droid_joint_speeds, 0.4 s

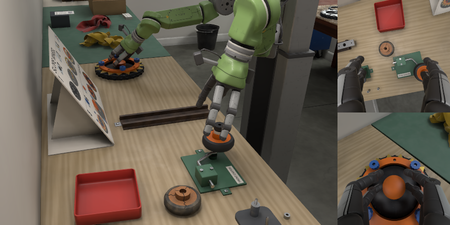R joints 1 -31 39 76 129 63 -53, 479 -318 877, 51 -46 -73, -68 -74 0, 44, tips 18 -30 146, 18 30 146, -18 33 147, -18 -32 147. L joints 54 12 11 101 138 147 149, 399 528 1030, 32 -1 -95, -26 -96 -8, 126, tips 18 74 147, 18 -74 147, -18 -74 147, -18 74 147. Torso joints 848. Base. Camera 706 1192 1438, -26 -84 -48, -96 29 1

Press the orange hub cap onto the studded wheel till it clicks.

[0.02, 0.07, -0.06, -0.08, 0.01, -0.07, 0.05, 0.66, 0.000, 0.000, 0.000, 0.000, 0.000, 0.000, 0.000, -0.005, -0.003, 0.000, 0.003, -0.003, -0.01, 0.00, 0.00, 0.00, 0.00, 0.00, 0.01, 0.00, 0.000, 0.000, 0.000, 0.000, 0.000, 0.000, 0.000, 0.000, 0.000, 0.000, 0.000, 0.000, 0.000, 0.000, 0.000, 0.000]
